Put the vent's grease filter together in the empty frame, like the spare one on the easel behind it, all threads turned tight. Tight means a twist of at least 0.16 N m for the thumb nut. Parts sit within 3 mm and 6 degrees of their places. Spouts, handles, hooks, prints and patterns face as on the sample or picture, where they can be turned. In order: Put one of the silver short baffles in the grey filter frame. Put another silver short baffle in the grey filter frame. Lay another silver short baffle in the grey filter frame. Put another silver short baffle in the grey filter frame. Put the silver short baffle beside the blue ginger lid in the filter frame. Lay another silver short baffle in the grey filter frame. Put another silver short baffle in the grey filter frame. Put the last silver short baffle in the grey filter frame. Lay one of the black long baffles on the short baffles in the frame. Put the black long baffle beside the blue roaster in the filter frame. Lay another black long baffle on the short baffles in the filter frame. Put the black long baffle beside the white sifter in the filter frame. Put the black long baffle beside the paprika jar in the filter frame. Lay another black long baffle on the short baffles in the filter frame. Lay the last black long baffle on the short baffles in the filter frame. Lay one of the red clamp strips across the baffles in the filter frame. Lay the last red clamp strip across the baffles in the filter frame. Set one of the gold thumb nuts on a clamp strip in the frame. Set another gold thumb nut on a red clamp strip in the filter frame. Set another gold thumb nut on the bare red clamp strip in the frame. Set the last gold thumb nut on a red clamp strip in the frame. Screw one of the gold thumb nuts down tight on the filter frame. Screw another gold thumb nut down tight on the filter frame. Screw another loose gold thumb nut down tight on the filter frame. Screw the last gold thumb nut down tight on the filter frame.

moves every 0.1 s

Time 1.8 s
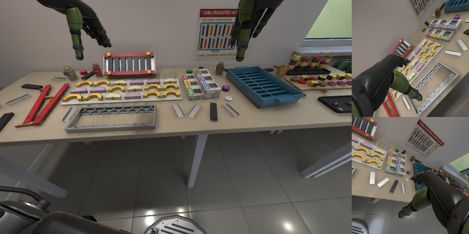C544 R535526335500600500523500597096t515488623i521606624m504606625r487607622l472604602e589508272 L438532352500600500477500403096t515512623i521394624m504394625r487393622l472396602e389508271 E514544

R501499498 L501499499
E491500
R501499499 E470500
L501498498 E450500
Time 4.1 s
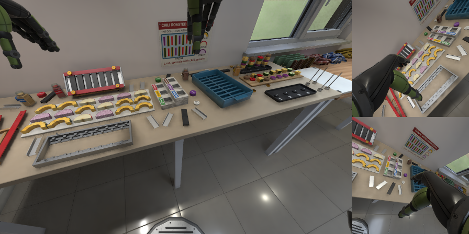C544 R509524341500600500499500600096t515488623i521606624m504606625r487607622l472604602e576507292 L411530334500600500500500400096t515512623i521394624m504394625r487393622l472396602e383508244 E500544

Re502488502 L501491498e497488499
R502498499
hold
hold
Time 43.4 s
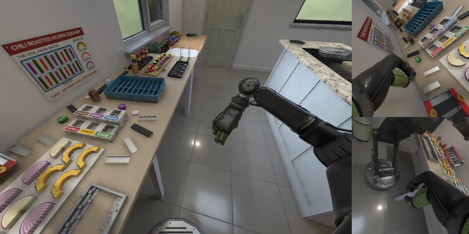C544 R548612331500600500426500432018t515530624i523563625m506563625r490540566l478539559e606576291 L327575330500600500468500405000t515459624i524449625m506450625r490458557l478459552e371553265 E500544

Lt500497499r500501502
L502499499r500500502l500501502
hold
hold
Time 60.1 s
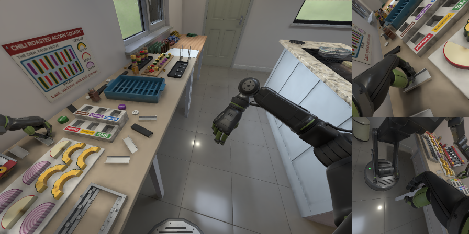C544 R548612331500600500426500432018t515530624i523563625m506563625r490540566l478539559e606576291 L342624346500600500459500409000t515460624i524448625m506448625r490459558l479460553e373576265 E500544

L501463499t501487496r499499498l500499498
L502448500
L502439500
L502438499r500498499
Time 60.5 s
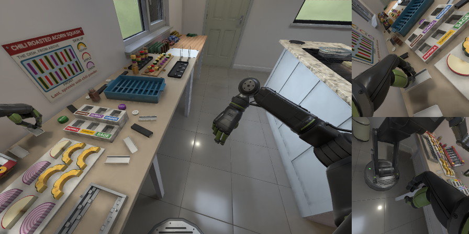C544 R548612331500600500426500432018t515530624i523563625m506563625r490540566l478539559e606576291 L342604346500600500459500409000t515460624i524448625m506447625r490459556l478459551e372569265 E500544

L501444499
L501454500
L502465499
L502476499
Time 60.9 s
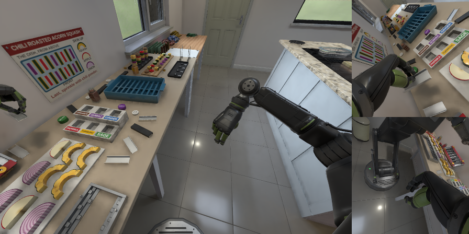C544 R548612331500600500426500432018t515530624i523563625m506563625r490540566l478539559e606576291 L342584345500600500459500409000t515460624i524448625m506447625r490457556l478459551e373560270 E500544

L501486499
hold
hold
L502499499
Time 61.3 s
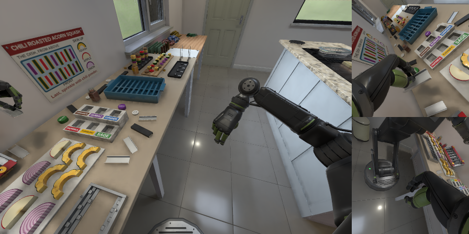C544 R548612331500600500426500432018t515530624i523563625m506563625r490540566l478539559e606576291 L342581346500600500459500409000t515460624i524448625m506447625r490457556l478459551e374558272 E500544

hold
B500500502
B498501507
B496503515
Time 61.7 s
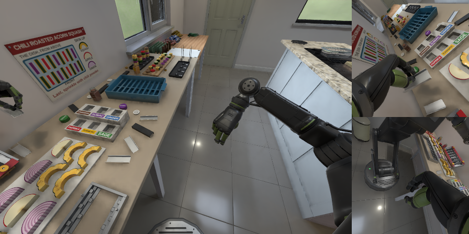C544 R548612331500600500426500432018t515530624i523563625m506563625r490540566l478539559e606576290 L342581345500600500459500409000t515460624i524448625m506447625r490457556l478459551e374558272 E500544

B495504523
B493505531
B491506538
B489507546
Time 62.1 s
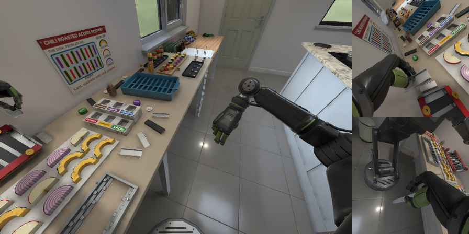C544 R548612331500600500426500432018t515530624i523563625m506563625r490540566l478539559e607576290 L342581345500600500459500409000t515460624i524448625m506447625r490457556l478459551e375558274 E500544

B488507552
B487508558
B485509563
B484510568
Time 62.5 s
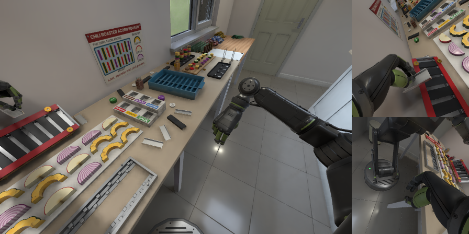C544 R548612331500600500426500432018t515530624i523563625m506563625r490540566l478539559e608576289 L342581345500600500459500409000t515460624i524448625m506447625r490457556l478459551e376558275 E500544

B483511572
B482511576
B482511579
B482511580
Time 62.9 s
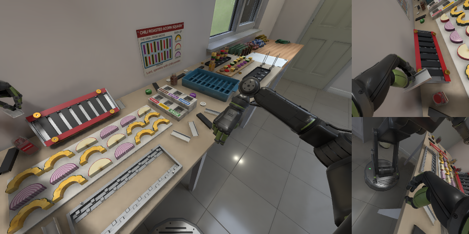C544 R548612331500600500426500432018t515530624i523563625m506563625r490540566l478539559e609576289 L342581345500600500459500409000t515460624i524448625m506447625r490457556l478459551e376558276 E500544

B481512581
B480512582
B480512582
B481511580
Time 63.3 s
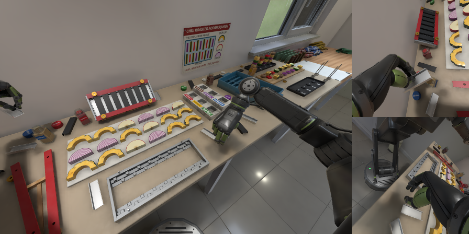C544 R548612331500600500426500432018t515530624i523563625m506563625r490540566l478539559e609576289 L342581345500600500459500409000t515460624i524448625m506447625r490457556l478459551e377558276 E500544

B481511579
B483511575
B483511572
B484510568
